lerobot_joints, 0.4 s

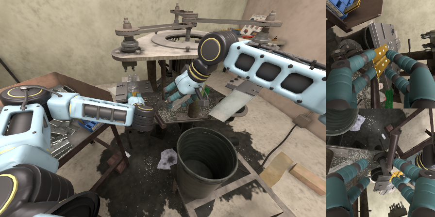R joints 110 -2 -90 67 112 -70 -70, 473 178 297, 9 45 -89, -78 58 21, 39, tips 19 -28 131, 19 28 131, -19 28 131, -19 -28 131. L joints 98 70 -111 133 -160 110 92, 471 398 214, 56 75 -35, 47 7 88, 15, tips 19 16 131, 19 -16 131, -19 -16 131, -19 16 131. Torso joints 519. Base. Head 29 40. Camera 128 42 573, 67 36 -65, 48 -88 0
{"right_j1.pos": 110.3, "right_j2.pos": -2.4, "right_j3.pos": -89.5, "right_j4.pos": 67.1, "right_j5.pos": 112.4, "right_j6.pos": -70.4, "right_j7.pos": -70.2, "right_grip.pos": 35, "right_thumb_x.pos": 18.6, "right_thumb_y.pos": -28.0, "right_thumb_z.pos": 131.1, "right_index_x.pos": 18.6, "right_index_y.pos": 27.7, "right_index_z.pos": 131.1, "right_middle_x.pos": -18.6, "right_middle_y.pos": 27.7, "right_middle_z.pos": 131.1, "right_ring_x.pos": -18.6, "right_ring_y.pos": -27.7, "right_ring_z.pos": 131.1, "left_j1.pos": 97.6, "left_j2.pos": 70.0, "left_j3.pos": -110.6, "left_j4.pos": 133.5, "left_j5.pos": -160.1, "left_j6.pos": 110.4, "left_j7.pos": 92.0, "left_grip.pos": 14, "left_thumb_x.pos": 18.6, "left_thumb_y.pos": 15.7, "left_thumb_z.pos": 131.1, "left_index_x.pos": 18.6, "left_index_y.pos": -15.6, "left_index_z.pos": 131.2, "left_middle_x.pos": -18.6, "left_middle_y.pos": -15.6, "left_middle_z.pos": 130.9, "left_ring_x.pos": -18.6, "left_ring_y.pos": 15.5, "left_ring_z.pos": 131.0, "t1.pos": 518.6, "forward.pos": 0.0, "left.pos": 0.0, "turn_left.pos": 0.0, "pan.pos": 28.6, "tilt.pos": 40.2}

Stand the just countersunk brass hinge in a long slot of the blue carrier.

{"right_j1.pos": 110.8, "right_j2.pos": -2.5, "right_j3.pos": -89.8, "right_j4.pos": 67.0, "right_j5.pos": 113.0, "right_j6.pos": -70.4, "right_j7.pos": -70.4, "right_grip.pos": 36, "right_thumb_x.pos": 18.6, "right_thumb_y.pos": -27.9, "right_thumb_z.pos": 131.2, "right_index_x.pos": 18.6, "right_index_y.pos": 28.2, "right_index_z.pos": 131.3, "right_middle_x.pos": -18.6, "right_middle_y.pos": 28.2, "right_middle_z.pos": 131.3, "right_ring_x.pos": -18.6, "right_ring_y.pos": -28.2, "right_ring_z.pos": 131.3, "left_j1.pos": 97.3, "left_j2.pos": 65.6, "left_j3.pos": -113.0, "left_j4.pos": 127.9, "left_j5.pos": -157.1, "left_j6.pos": 110.3, "left_j7.pos": 116.1, "left_grip.pos": 13, "left_thumb_x.pos": 18.6, "left_thumb_y.pos": 15.7, "left_thumb_z.pos": 131.4, "left_index_x.pos": 18.6, "left_index_y.pos": -16.0, "left_index_z.pos": 131.5, "left_middle_x.pos": -18.6, "left_middle_y.pos": -16.1, "left_middle_z.pos": 131.2, "left_ring_x.pos": -18.6, "left_ring_y.pos": 15.9, "left_ring_z.pos": 130.9, "t1.pos": 516.7, "forward.pos": 0.0, "left.pos": 0.0, "turn_left.pos": 0.0, "pan.pos": 28.6, "tilt.pos": 40.2}
